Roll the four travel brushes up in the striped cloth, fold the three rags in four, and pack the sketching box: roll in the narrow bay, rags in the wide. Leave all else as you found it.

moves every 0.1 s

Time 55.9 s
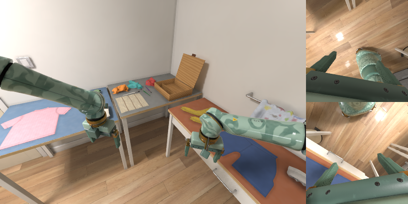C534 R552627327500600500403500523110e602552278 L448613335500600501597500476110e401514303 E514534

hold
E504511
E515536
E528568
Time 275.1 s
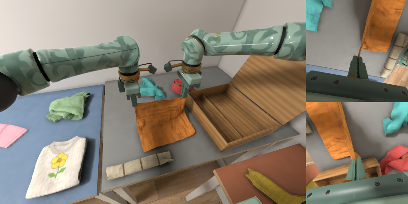C546 R534593350499600499475501597001e593524311 L481593337500600500525500403002e426533289 E486546

hold
R503502494502500500500 L501503493502500501500
R504504488504500500500 L504505486504500501500
R506505484505499501500 L505506482504500501500
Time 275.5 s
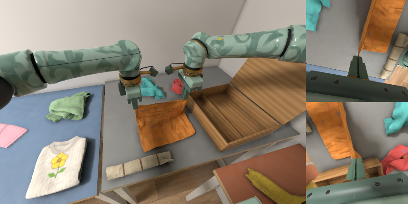C546 R535595347499600503475497597001e595524309 L482594333499600504525504403002e425533288 E486546

R506506484505499501500 L505507481504499501500
R506507484505499501500 L506509482504499501500
R507508483505500500500 L506509481505499501500
R507508482505500501500 L506509480505499501500
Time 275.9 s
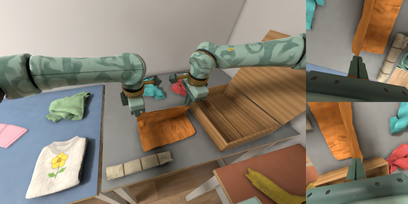C546 R537598340497599510474490596001e602526306 L484598326498599510526511404002e422532288 E486546

R507509481506500501500 L506510479506500502500
R507511481506499501500 L506512478506500502500
R508512480506499501500e515504489 L507513478506499501500
R507512481506500501500 L507513479506499501500
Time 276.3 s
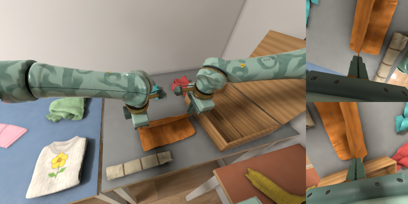C546 R540603333495598518473481594001e609529301 L487603318495598519527520406002e422531288 E486546

R507512482507500501500 L507514479506499501500
R507514483506499501500 L506515481506500501500
R506515484506499501500 L506515482505500501500
R505515486506500501500 L506516483505499501500
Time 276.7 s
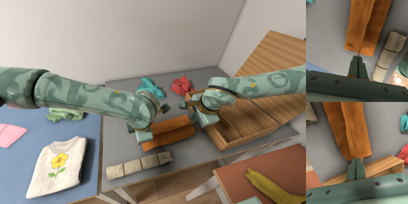C546 R542608326492596527472472592001e613532298 L489608311493596527527528408002e424532288 E486546

R505515486506500501500 L505516484505499501500
R505515488505500501500 L505516486505499501500
R504515490505500501500 L504516488505500501500
R504515492504500500500 L504516489504500501500
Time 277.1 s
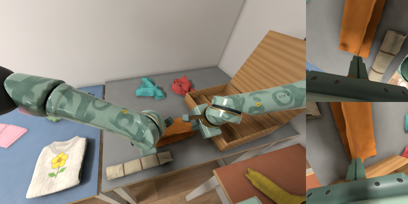C546 R544615322490594534472465589001e616537296 L491615306491593534528536411002e429534289 E486546

R503513493503500500500 L503515490503500501500
R503513494 L502514491502500500500
R503513495502500500500 L503514492502500500500
R502513496 L502514494502500500500
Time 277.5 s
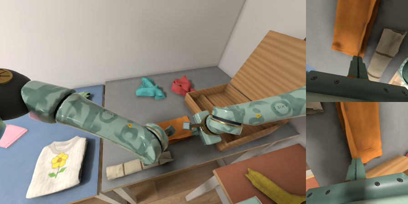C546 R545620319490593536472462588001e616540295 L492620304490592538528539412002e433537290 E486546

R502512497e501511499 L502512495502501500500
R501507499501501500500 L501508496501501500500
hold
R501500500
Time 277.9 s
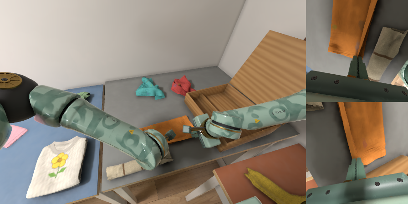C546 R545623319490592537472461588001e617543295 L492623303490591540527541413002e434540290 E486546

hold
R501501500500500500510 L501501498499500500510
R501500500500500500507 L501500498499500500507
hold
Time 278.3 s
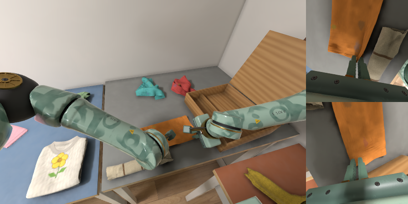C546 R545623319490592537472461588007e617543294 L492623303490591539527540413007e434540290 E486546

R500499500
R500499500500500499507 L500500499500500499507
L500499499
R500497499500500500506 L500497499500500500510
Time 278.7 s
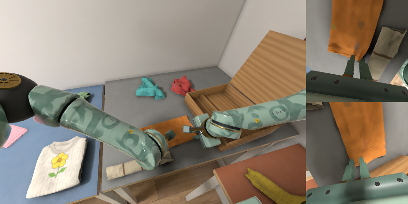C546 R545623319490592537472462588017e617543295 L492623303490592539528540413017e434540290 E486546

R500492497498499499500 L500492497499500500500
R499486496495498498503 L500487495498500500503
R498479495494498497500 L498480492498500499500
R498475494494498498500 L498477491498500499500
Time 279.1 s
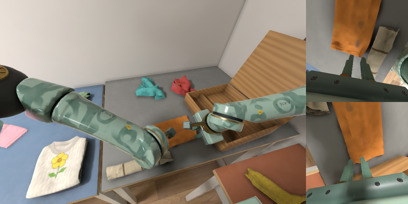C546 R545616317492595531469468590020e617540294 L492617300491593537528538412020e433536290 E486546

R499482495496499499500 L499483493
R500493498498500499500
hold
R499500500
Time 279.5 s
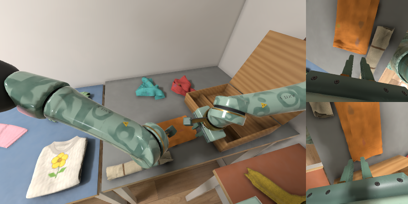C546 R544613316493596528468471590020e617538294 L492614299491593536528537411020e432532290 E486546

R498499499500499500500 L497498499
R493494501499493498500 L486487497499497497500
R487489503497488496503 L473476497497493493503
R482487503496485495500 L466471498496491491500
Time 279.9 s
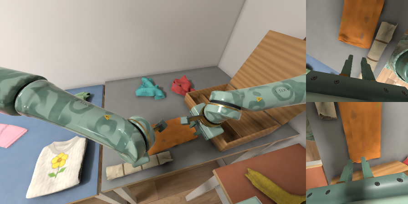C546 R541610317493597524457475587023e614536297 L484607298495594533536533413023e424529288 E486546

R480487502496485495500 L465471499496492491500
R481489502497485496500 L467473501497492492500
R481489502497484496500 L468475503497491492503
R481491502496484495500e477485515 L470478505497491491500
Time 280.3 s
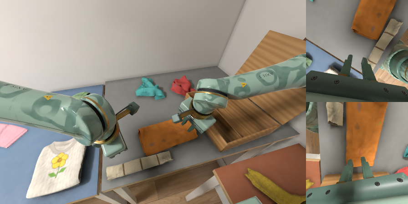C546 R533606318495598518437483576023e606531304 L471596299503596529550524416026e402523278 E486546

R480493501496485495503 L470481506497492491500
R479495500497485495500 L470483507497491492500
R479497500497485496500 L471484509498490493500
R479499500497484496500 L472485512499489494500
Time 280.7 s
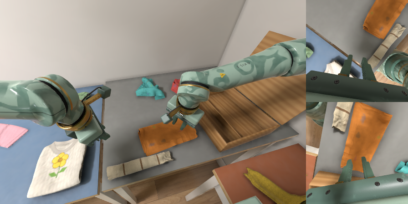C546 R524604319499599512421491561026e595527310 L458590303511596526562514423026e387524266 E486546

R478500500497483497500 L472486515500489494503
R476501499497483497500 L472487517500489494500
R474501499497484497500 L472488519499490494500
R473502498497484497500 L473490522499490494500
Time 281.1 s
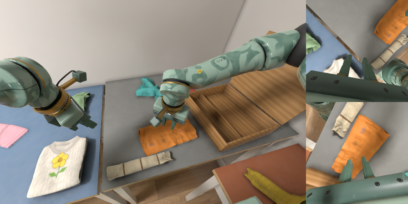C546 R514605318501600507408498540026e583525315 L446585311516595527574507434029e379525256 E486546

R473502498497483497500 L475493522500490494500
R474503498498483497500 L485496514500493496500
R474503497498483497500
R476503497497484497500 L500499500
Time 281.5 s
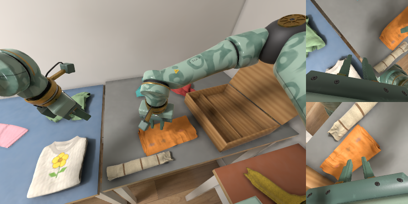C546 R503606317505600504401504517026e569525318 L441583316518594528580503440029e376526253 E486546

R477503497497484497500
R479504498498483497500
R480505497498483497500
R483505497498486498500
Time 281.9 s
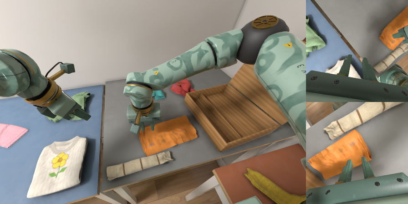C546 R494608316509600502401509493026e557525319 L441583315518594528580503440029e376526253 E486546

R485506497499489499500
R487508498500490499500
R487510498499490499500
R488511498499490499500
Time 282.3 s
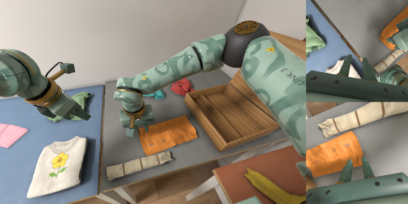C546 R488612316511599502403511478026e549528319 L441583315518594528580503440029e376526253 E486546

R490510498500490500500
R494506498500494500500
R498502499
hold
hold
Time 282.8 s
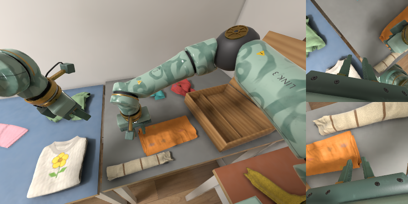C546 R486614315511599502405511471026e546529319 L441583315518594528580503440029e376526253 E486546

R502507496500499500500
R504514492500499500503
R505518490500499500500
R504518491
